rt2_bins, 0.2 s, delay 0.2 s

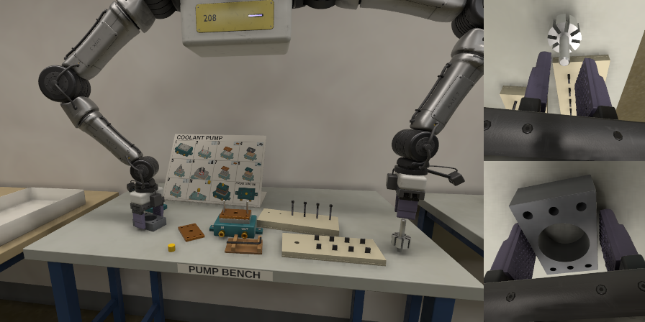R 81 -293 880, 0 0 -100, -94 35 0, 66. L 155 449 976, 0 0 -100, 96 -29 0, 28. Base. Camera 817 111 1240, -97 -13 -21, -13 99 -1

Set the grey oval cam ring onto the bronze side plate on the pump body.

0 128 128 127 128 128 128 125 128 128 128 128 128 128 179 128 128 128
